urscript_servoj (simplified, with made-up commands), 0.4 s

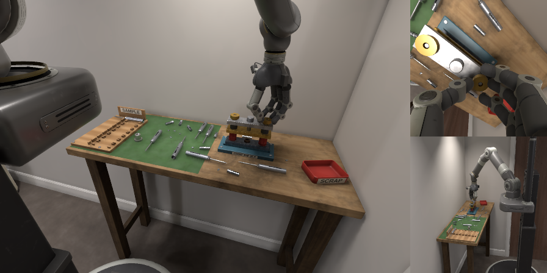R joints 48 46 0 93 -13 44 0, 470 -450 967, 3 -5 -100, 52 -85 5, 24, tips 0 -21 174, 30 12 173, 0 27 178, -30 12 173. Torso joints 887. Base. Camera -189 -354 1254, 85 14 -51, 18 -98 2
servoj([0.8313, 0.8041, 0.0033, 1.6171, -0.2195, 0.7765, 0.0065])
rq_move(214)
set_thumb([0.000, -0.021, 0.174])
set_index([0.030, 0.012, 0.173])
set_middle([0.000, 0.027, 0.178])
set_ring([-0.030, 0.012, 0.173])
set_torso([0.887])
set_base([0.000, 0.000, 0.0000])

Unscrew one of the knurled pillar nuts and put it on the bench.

servoj([0.9894, 0.8283, 0.1981, 1.5878, -0.3941, 0.8170, -0.6533])
rq_move(239)
set_thumb([0.000, 0.001, 0.165])
set_index([0.030, 0.010, 0.173])
set_middle([0.000, 0.006, 0.172])
set_ring([-0.030, 0.010, 0.173])
